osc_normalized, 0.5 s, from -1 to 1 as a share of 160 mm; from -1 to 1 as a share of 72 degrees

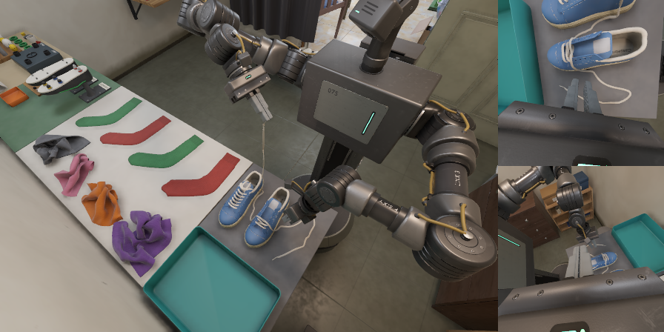R 400 -129 481, 13 78 -62, 99 -16 0, 1. L 469 27 149, 20 -32 -92, -93 22 -28, 12. Base. Camera 767 148 920, -41 -39 -83, -65 76 -4

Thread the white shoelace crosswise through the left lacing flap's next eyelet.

[0.157, 0.011, -0.485, -0.023, 0.097, -0.049, 1.00, 0.019, -0.085, 0.249, -0.021, -0.327, -0.351, 0.79, 0.000, 0.000, 0.000]
